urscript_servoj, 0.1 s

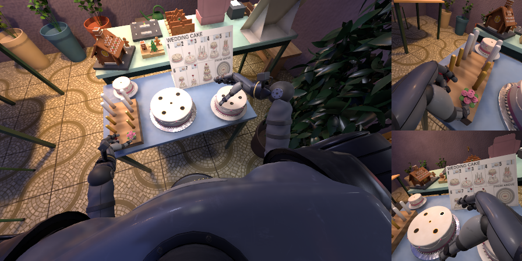R joints -4 14 22 129 59 -76 26, 456 -219 272, 20 76 -62, 98 -17 12, 96, tips 15 -12 123, 21 106 124, 4 106 125, -13 107 122, -28 104 102. L joints -27 11 4 124 2 -39 74, 435 255 108, 57 -49 -66, -65 -76 0, 38, tips 15 -11 124, 15 -84 125, 6 -44 75, -10 -40 66, -22 -39 60. Torso joints 724. Base. Head -16 64. Camera 109 -17 694, 42 -12 -90, -28 -96 0
servoj([-0.0677, 0.2424, 0.3827, 2.2591, 1.0254, -1.3282, 0.4497]) # right
rq_move(0) # right
set_thumb([0.015, -0.012, 0.123]) # right
set_index([0.021, 0.106, 0.124]) # right
set_middle([0.004, 0.106, 0.125]) # right
set_ring([-0.013, 0.107, 0.122]) # right
set_little([-0.028, 0.104, 0.102]) # right
servoj([-0.4791, 0.1922, 0.0691, 2.1646, 0.0332, -0.6785, 1.2835]) # left
rq_move(154) # left
set_thumb([0.015, -0.011, 0.124]) # left
set_index([0.015, -0.084, 0.125]) # left
set_middle([0.006, -0.044, 0.075]) # left
set_ring([-0.010, -0.040, 0.066]) # left
set_little([-0.022, -0.039, 0.060]) # left
set_torso([0.724])
set_base([0.000, 0.000, 0.0000])
set_head([-0.2805, 1.1219])

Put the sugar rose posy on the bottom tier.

servoj([-0.0665, 0.2426, 0.3817, 2.2579, 1.0245, -1.3282, 0.4500]) # right
servoj([-0.4603, 0.1955, 0.0482, 2.1339, 0.0067, -0.6673, 1.3082]) # left
rq_move(163) # left
set_thumb([0.015, -0.015, 0.124]) # left
set_index([0.015, -0.081, 0.125]) # left
set_middle([0.006, -0.044, 0.074]) # left
set_ring([-0.010, -0.040, 0.065]) # left
set_little([-0.021, -0.039, 0.059]) # left
set_base([0.000, 0.000, -0.0001])
